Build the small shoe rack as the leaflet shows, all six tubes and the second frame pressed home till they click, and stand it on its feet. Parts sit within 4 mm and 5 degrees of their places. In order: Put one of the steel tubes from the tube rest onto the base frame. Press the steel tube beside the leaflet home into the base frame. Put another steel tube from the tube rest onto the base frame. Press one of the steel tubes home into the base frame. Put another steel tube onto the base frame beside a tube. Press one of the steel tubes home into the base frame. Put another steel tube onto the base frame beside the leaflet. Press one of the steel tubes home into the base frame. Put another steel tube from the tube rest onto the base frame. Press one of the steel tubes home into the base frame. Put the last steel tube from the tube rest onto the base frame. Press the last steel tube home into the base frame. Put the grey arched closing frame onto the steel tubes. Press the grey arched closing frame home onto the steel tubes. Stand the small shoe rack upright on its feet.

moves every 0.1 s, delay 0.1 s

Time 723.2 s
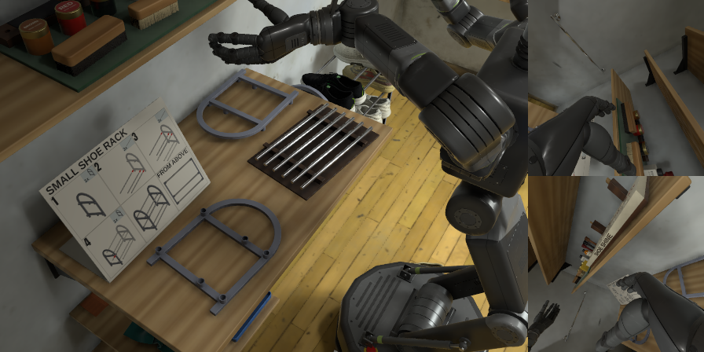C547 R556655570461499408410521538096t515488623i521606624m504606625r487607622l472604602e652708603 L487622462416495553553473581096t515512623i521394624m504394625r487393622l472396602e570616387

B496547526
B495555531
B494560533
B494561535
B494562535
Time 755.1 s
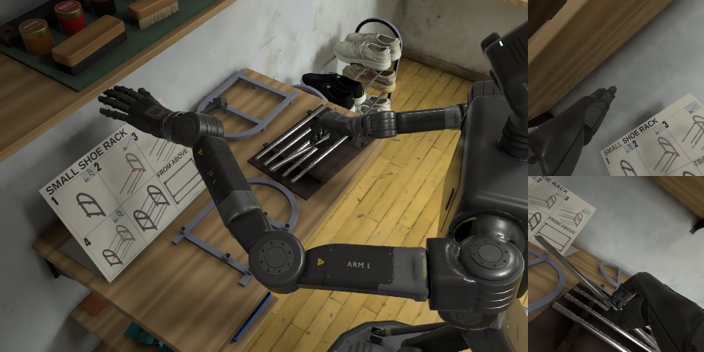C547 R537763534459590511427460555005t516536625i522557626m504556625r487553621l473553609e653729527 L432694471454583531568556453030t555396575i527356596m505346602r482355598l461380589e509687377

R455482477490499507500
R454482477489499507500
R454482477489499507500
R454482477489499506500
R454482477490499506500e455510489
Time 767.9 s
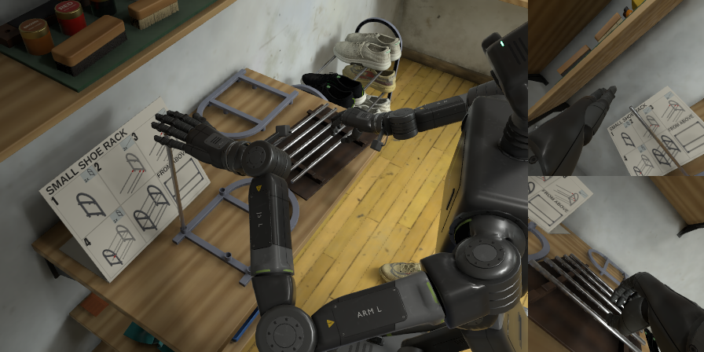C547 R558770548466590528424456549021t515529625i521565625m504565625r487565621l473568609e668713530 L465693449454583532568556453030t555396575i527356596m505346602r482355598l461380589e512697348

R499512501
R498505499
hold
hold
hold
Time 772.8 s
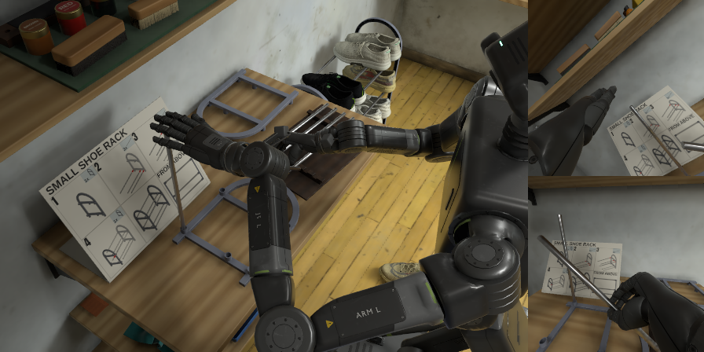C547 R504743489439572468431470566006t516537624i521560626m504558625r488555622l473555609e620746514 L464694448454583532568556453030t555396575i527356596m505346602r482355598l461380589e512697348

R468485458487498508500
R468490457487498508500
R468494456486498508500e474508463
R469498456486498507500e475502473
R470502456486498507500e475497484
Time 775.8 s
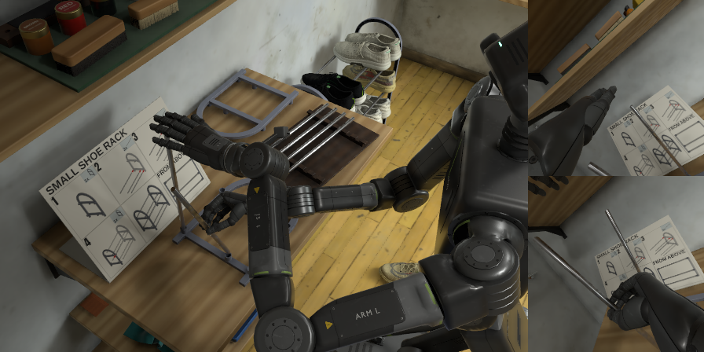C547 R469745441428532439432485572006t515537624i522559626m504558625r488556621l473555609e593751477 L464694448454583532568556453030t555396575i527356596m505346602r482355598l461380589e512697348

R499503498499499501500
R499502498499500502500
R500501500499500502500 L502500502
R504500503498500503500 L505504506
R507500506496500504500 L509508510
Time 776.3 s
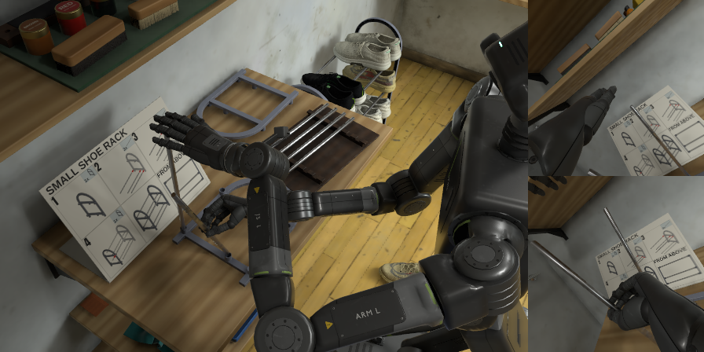C547 R468746440427529438432484572006t515537624i522559626m504558625r488556621l473555609e593751475 L464694448454583532568556453030t555396575i527356596m505346602r482355598l461380589e512697348

R509500508495500505500e511505499 L512512514
R509500508495500505500e511504500 L512512515
R509500508496500505500e511504498 L511513514
R509501507496500505500e512504494 L509514512
R509501507496500505500e512504492 L506517508
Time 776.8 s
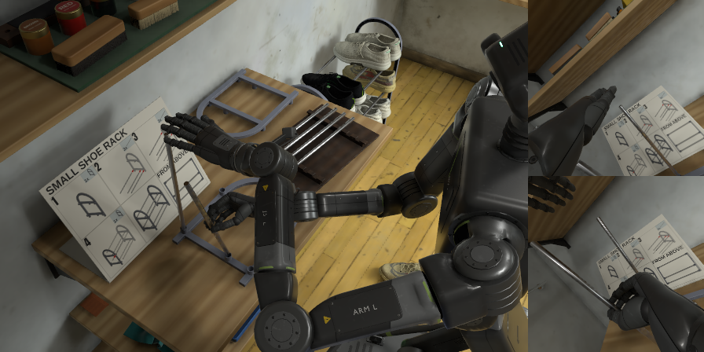C547 R472745443426517436433484573006t515537624i522559626m504558625r488556621l473555609e599754474 L469701455454583532568556453030t555396575i527356596m505346602r482355598l461380589e513702354

R509501507496501505500e511504490 L503516503
R508501507496501505500e511503489 L502513501
R508501506495500505500e510503489 L501509500
R508502508496500504500e510502489 L501505501
R509502507496500504500
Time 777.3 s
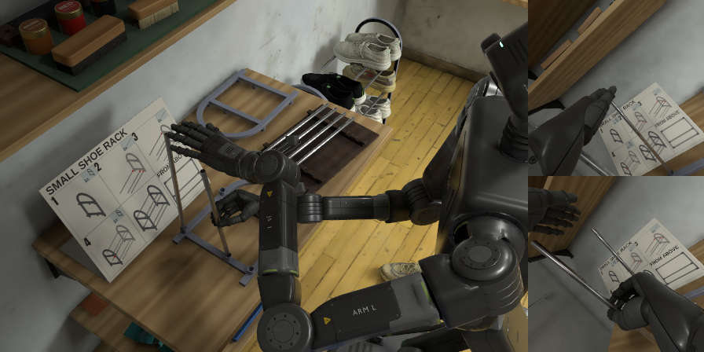C547 R475744446424507435435483574006t516537624i522559626m504557625r488556621l473555609e603755471 L470707456454583532568556453030t555396575i527356596m505346602r482355598l461380589e514705354

R509503507496500504500
R508505507496500504500
R507505506498500503500
R505505504498500502500
R503504503r500497499
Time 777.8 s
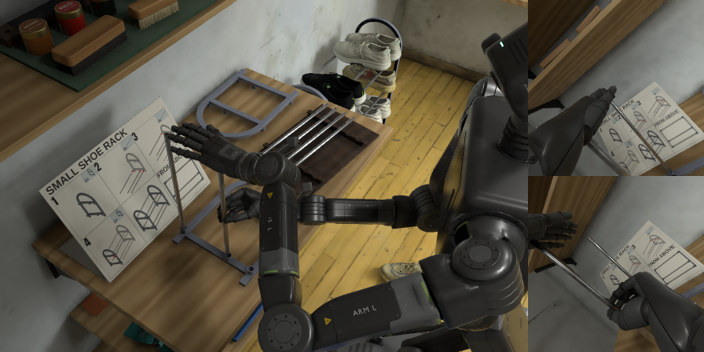C547 R479744449424497434436483575006t516537624i522559626m504558625r488556621l473555609e607756466 L470708456454583532568556453030t555396575i527356596m505346602r482355598l461380589e514706354

hold
R501504502
hold
hold
R501504501
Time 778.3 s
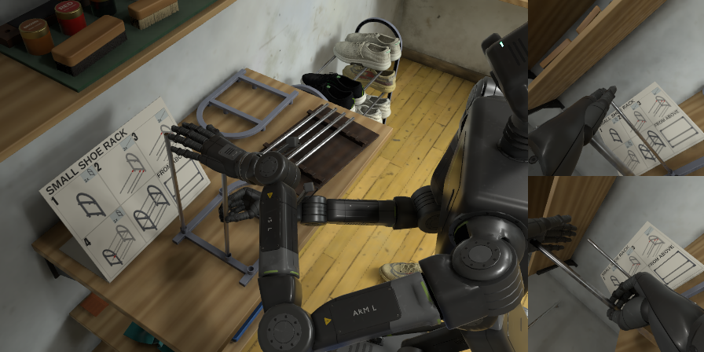C547 R479744449425495435436483575006t516537624i522559626m504558625r487556621l473555609e608756466 L470708456454583532568556453030t555396575i527356596m505346602r482355598l461380589e514706354

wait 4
L501499502
hold
hold
hold
L501494501
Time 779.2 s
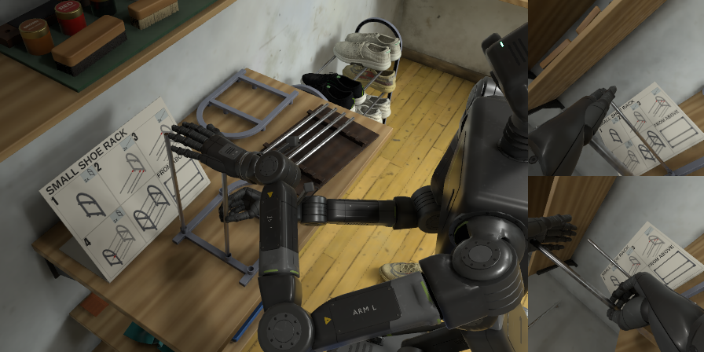C547 R479744449425495435436483575006t516537624i522559626m504558625r487556621l473555609e608756465 L470708457454583532568556453030t555396575i527356596m505346602r482355598l461380589e514706354

Rt497514495 L500487500
L499479498
R501503501 L496475494
R501499501 L492475489e495482491
R500494500 L488479484e497485486
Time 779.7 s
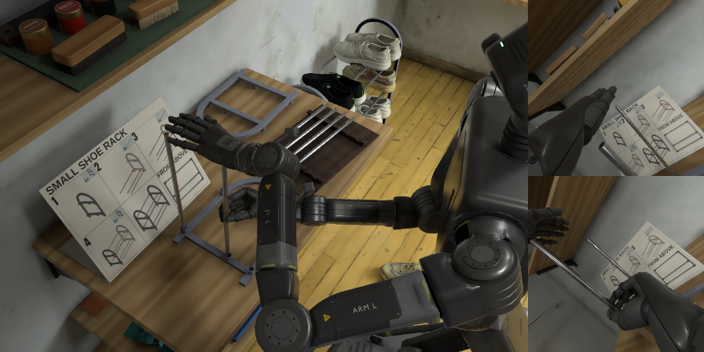C547 R479744450424496435436484575006t516537624i522559626m504558625r487556621l473555609e608756466 L468698454454583532568556453030t555396575i527356596m505346602r482355598l461380589e512700353

R498490498502500497500 L489484485e499489486
R494488495503500495500 L493488489
R490492492506501491500 L497493495
R486497488508501488500
R484499486509501486500 L501499500500501501500
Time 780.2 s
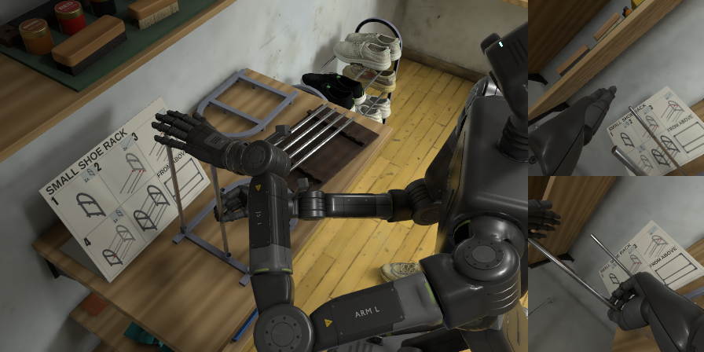C547 R476742447424507435435485575006t515537624i522559625m504558625r487556621l473555609e605755471 L464694449454583532568556453030t555396575i527356596m505346602r482355598l461380589e512697349

R484501486509500486500
R487501488508500488500 L502499500
R491500492506500492500
R496499496503500496500
hold
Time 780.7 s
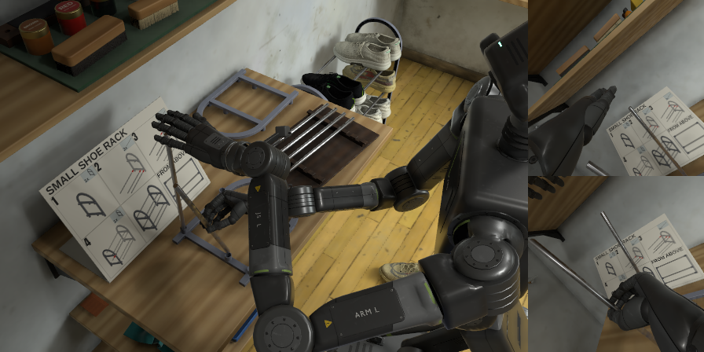C547 R469743441427530438433488573006t515537624i522559625m504558625r487556621l473555609e593751478 L464694449454582532568557453030t555396575i527356596m505346602r482355598l461380589e512697349

hold
hold
Rt500514495m501497499r500496498
hold
hold
hold
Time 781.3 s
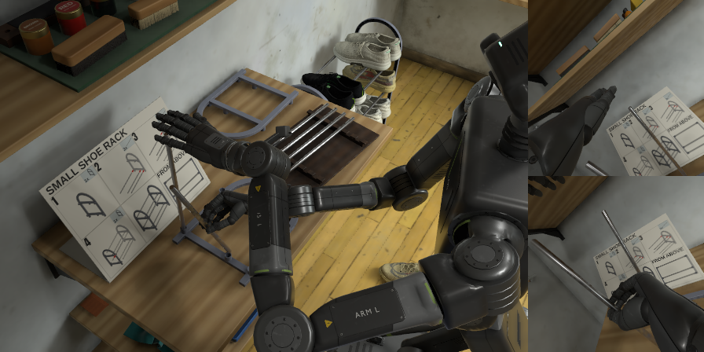C547 R468743441427531438433488573006t515537624i522559625m504557625r487555621l473555609e592751479 L464694449454582532568557453030t555396575i527356596m505346602r482355598l461380589e512697349

hold
hold
L502498500
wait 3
R502500500
R502502500
R502504500
R501505500e500501501
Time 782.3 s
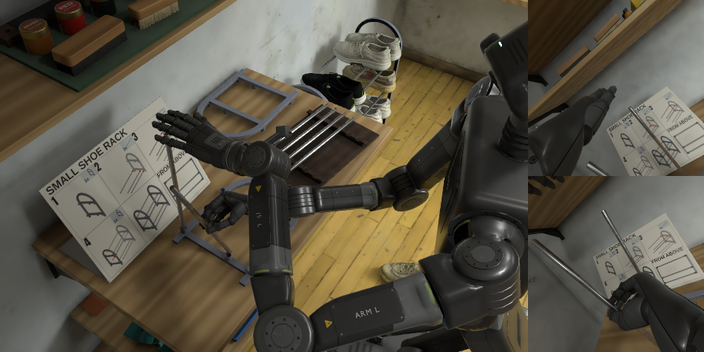C547 R469744441427531438433488573006t515537624i522559625m504557625r487555621l473555609e592751478 L465693449454582532568557453030t555396575i527356596m505346602r482355598l461380589e512697349

R500504499
R499503498500500501500 L502499501
R499501498499500502500 L502499501
R500501500498500502500 L503500502
R504500503497500503500 L505504505
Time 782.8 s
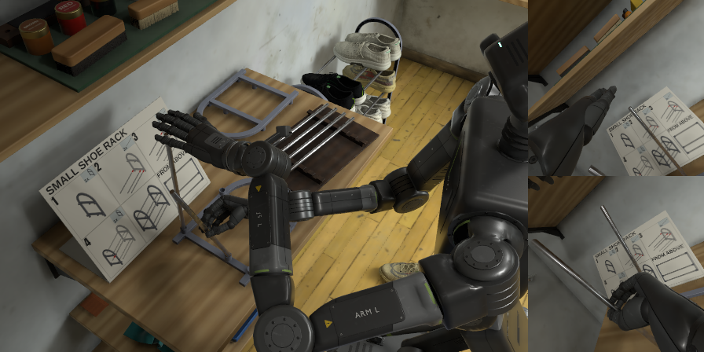C547 R468746440427530438433488573006t515537624i522559625m504557625r487555621l473555609e592751477 L465694449453582532568557453030t555396575i527356596m505346602r482355598l461380589e512697349

R507499505497500504500 L507508509
R509498506496500505500 L510512512500499500500
R508497507495500506500 L511513513
R509498507495500506500 L510515513
R508499507496500505500e510503498 L508516510
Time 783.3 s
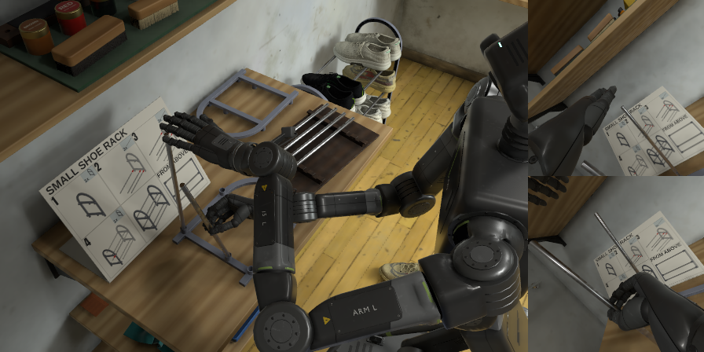C547 R470746442425520437434488574006t515536624i522558625m504557625r487555621l473555609e597753475 L468698454453582532568557453030t555396575i527356596m505346602r482355598l461380589e512700352

R508499506496500505500e509502499 L506517506500500499500
R508499506496500505500 L503515503
R509499506495500505500 L502513501
R509498506495500505500 L501509500
R508498506496500505500
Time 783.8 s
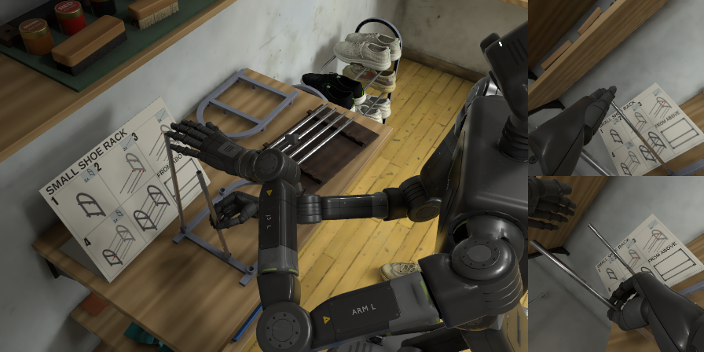C547 R474745445424509435435488575006t515536624i522558625m504557625r487555621l473555609e602755472 L470707456454583532569556453030t555396575i527356596m505346602r482355598l461380589e514705354

R508499506496500505500 L501500500
R508501506496500505500
R508502506497500504500
R507502505498500503500
R505501504498500502500
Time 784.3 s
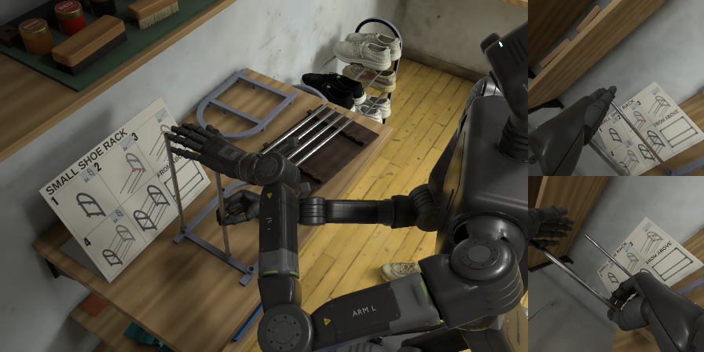C547 R478745448424498435436487576006t515536624i522558625m504557625r487555621l473555609e607756466 L470708456454583532569556453030t555396575i527356596m505346602r482355598l461380589e514706354

hold
R502498501
hold
hold
hold
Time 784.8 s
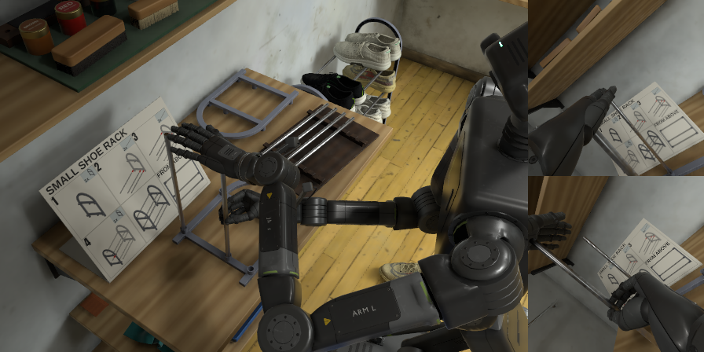C547 R479746449424496435436488576006t515536624i522558625m504557625r487555621l473555609e608756465 L470708456454583532569556453030t555396575i527356596m505346602r482355598l461380589e514706354

R501501500 L502502500
R501502500 L502505500500500501500
R502503500 L501510500
R502502500 L501512501
L501513501
R501500500 L501511501500501501500e502503497
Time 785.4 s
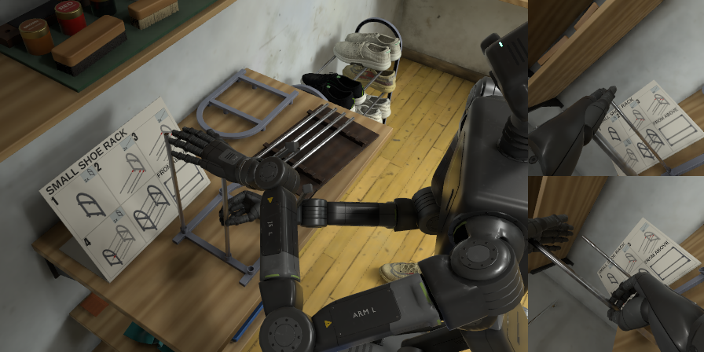C547 R479747449424496435436488576006t515536624i522558625m504557625r487555621l473555609e608756464 L470712456453583532568556453030t555396575i527356596m505346602r482355598l461380589e515708353

L501511500
L501511500500500500500
L502513500
Rt501514495r501497499 L501517500
L500519500
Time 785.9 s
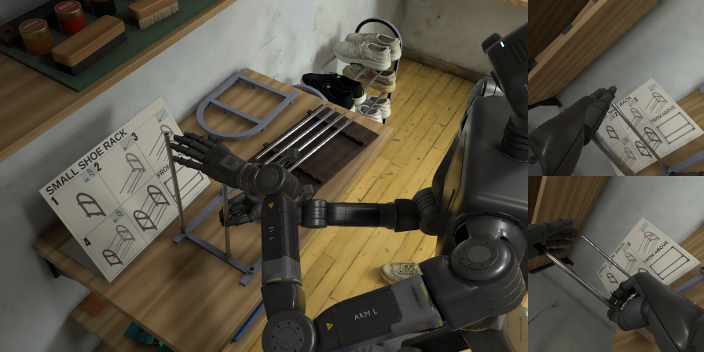C547 R479748449424496435436488576006t515536624i522558625m504557625r487556621l473555609e608756464 L470716456453582532568557453030t555396575i527356596m505346602r482355598l461380589e516710353

R500498501500500500500 L499519500
L499519501
hold
hold
hold
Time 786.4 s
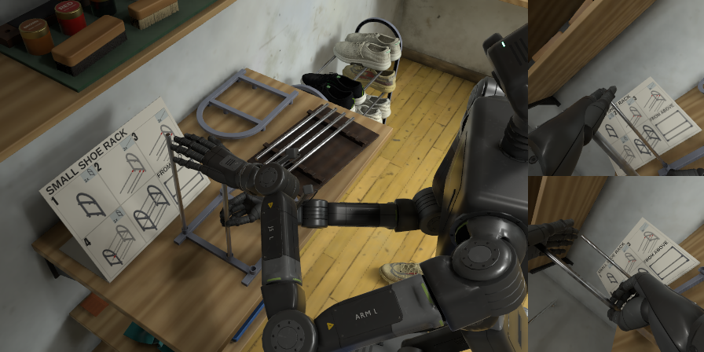C547 R479748449424496435436488576006t515537624i522558625m504557625r487555621l473555609e608756464 L470716456454583531568555452030t555396575i527356596m505346602r482355598l461380589e516709353

Rt501507498i499495498m500499499r500499499 L499515501
Rt501500500i500499500m500499500r500499500 L500511501
Rt500499500i500501500m500501500r500501500l500501500 L500503501
Rt500499500i500502500m500502500r500502500l500502500 L500494501
Rt500499500i500503500m500503500r500503500l500503500 L501483500
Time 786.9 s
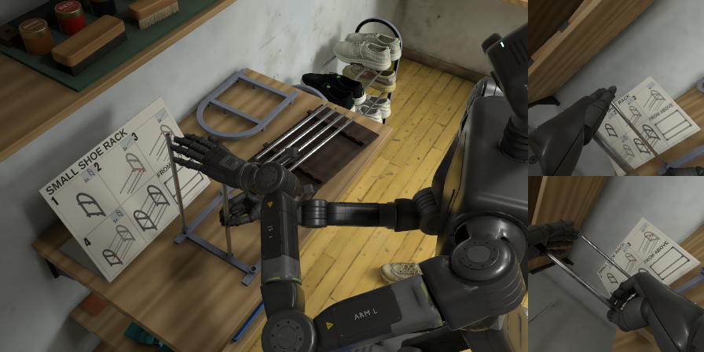C547 R479747449424496435436488576009t515534625i521559625m504557625r487556621l473556609e608756464 L470716456455584531569555452030t555396575i527356596m505346602r482355598l461380589e516709353

Rt500498500i500503500m500504500r500503500l500504500 L503473498e495488498
R503500502t500492499i500506500m500507500r500509500l500508500 L506470493
R506500503t500497499i500501500m500502500r500504500 L509472489
R510500506t500497500i500502500m500503500r500505501l500507500 L511476484
R515499511501501500500 L513479480
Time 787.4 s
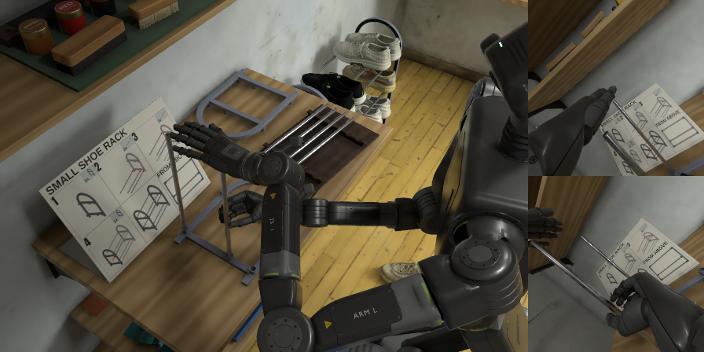C547 R480748450424496435436488576019t515529624i521564625m504563625r487563621l473564609e609756465 L472704453453582532568557453030t555396575i527356596m505346602r482355598l461380589e514704351

R520498518502502499500l499502500 L514482477
R524496523504504499500 L514483477
R526493528506506498500 L513486480
R526490532508508498500 L511488483
R526487536511511497500e525500510 L508491488
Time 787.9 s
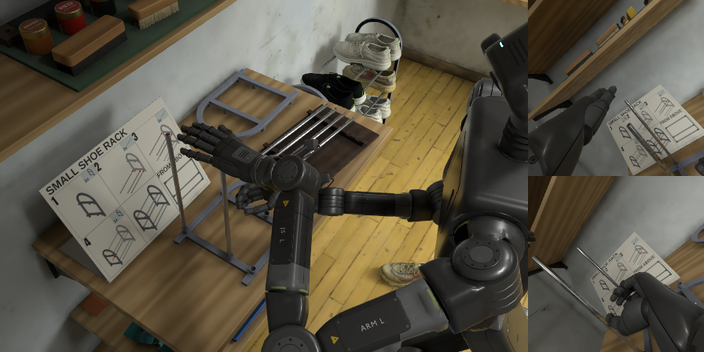C547 R490746461420503441441484579021t515528625i521565625m504565625r487565622l472567609e619758472 L478696442453582532568557453030t555396575i527356596m505346602r482355598l461380589e515700342

R525487537513513496500 L505494492
R524488537513512495500 L503497497
R524491537513510494500
R524496538514508492500
R525500537514506491500e523490542
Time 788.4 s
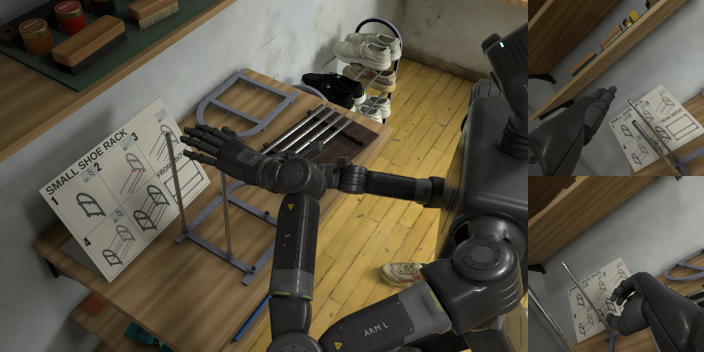C547 R503742481411522460455469584021t515528625i521565625m504565625r487565622l472567609e631757480 L480693439453582532568557453030t555396575i527356596m505346602r482355598l461380589e515699339

R526505537514504489500e524485549
R526508536514502488500
R526509535514501487500
R526510535514501486500
R525510535514501486500
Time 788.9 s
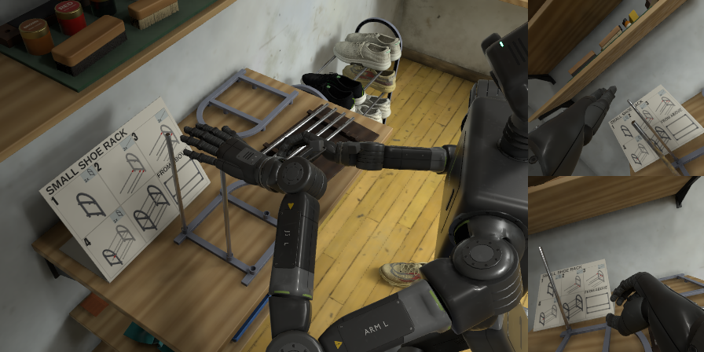C547 R516746500416548474452458577021t515528625i521565625m504565625r487565622l472567609e643748504 L480693439453582532568557453030t555396575i527356596m505346602r482355598l461380589e515699339

R525510535514501486500e519467540
R525510535514502487500e518466536
R525510534514502487500
R525511534514501486500
R525510534514501486500
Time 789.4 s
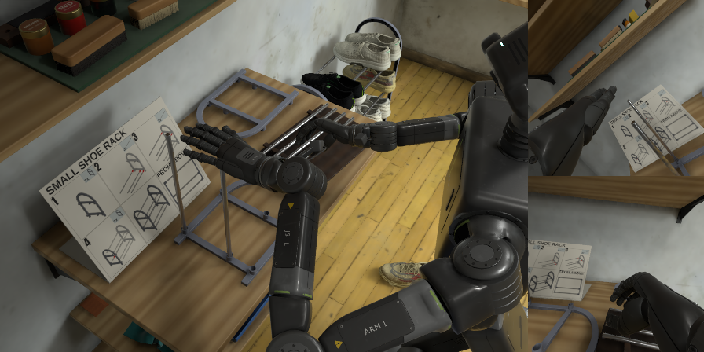C547 R529753519430571491443453567021t515528625i521565625m504565625r487565622l472567609e653732523 L480694439453582532568557453030t555396575i527356596m505346602r482355598l461380589e515699339

R525510535515501487500e511464523
R525511534515502487500
R524511534514502486500
R524512534514502486500
R523512532514501487500e503471514
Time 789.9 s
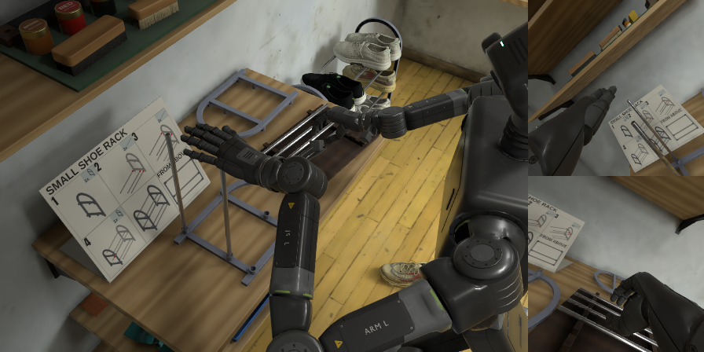C547 R543759538449585512433452556021t515528625i521565625m504565625r487565622l472567609e659714535 L480693439453582532568557453030t555396575i527356596m505346602r482355598l461380589e515699339

R522514530513501488500
R517517526511501490500
R512521521508501492500
R505521513505501495500
R500520507
